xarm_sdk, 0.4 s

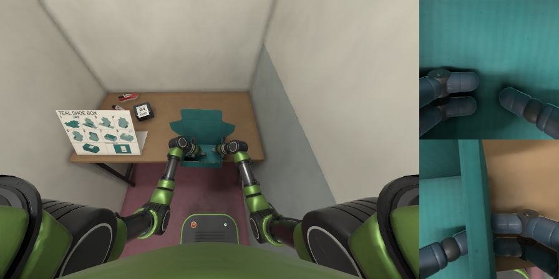R 550 -78 24, 39 -2 -92, -5 -100 0, 4, tips 0 -13 127, 12 9 127, -12 9 127. L 528 90 3, 20 -1 -98, -5 -100 0, 18, tips 0 18 127, 12 -17 130, -12 -18 128. Base. Head 0 57. Camera 101 0 857, 54 0 -84, 0 -100 0
right.set_servo_cartesian([549.6, -78.1, 24.0, 179.8, -22.9, -2.8])
right.set_gripper_position(29)
right.move_thumb(0.0, -12.6, 127.0)
right.move_index(11.5, 8.7, 127.2)
right.move_middle(-11.5, 8.8, 127.3)
left.set_servo_cartesian([528.0, 90.2, 2.5, 179.8, -11.8, -2.7])
left.set_gripper_position(121)
left.move_thumb(0.0, 17.5, 127.2)
left.move_index(11.5, -17.3, 129.8)
left.move_middle(-11.5, -17.8, 127.9)
base.move(0.0, 0.0, 0.0)
head.move(0.0, 57.1)

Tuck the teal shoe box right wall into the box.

right.set_servo_cartesian([548.7, -78.0, -2.4, 177.5, -24.7, -3.0])
right.set_gripper_position(0)
right.move_thumb(0.0, -4.9, 123.0)
right.move_index(11.5, 4.0, 126.4)
right.move_middle(-11.5, 3.8, 126.3)
left.set_servo_cartesian([526.4, 90.4, -1.8, 179.8, -11.8, -2.7])
left.set_gripper_position(132)
left.move_thumb(0.0, 17.9, 127.9)
left.move_index(11.5, -16.7, 129.6)
left.move_middle(-11.5, -19.1, 129.9)
